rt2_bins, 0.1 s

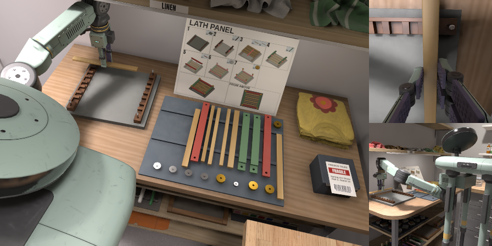R 779 200 896, 1 1 -100, 99 13 1, 19. Base. Camera -45 -306 1682, 62 12 -77, 28 -96 8

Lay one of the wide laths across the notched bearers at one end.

0 129 116 124 127 128 126 235 128 128 128
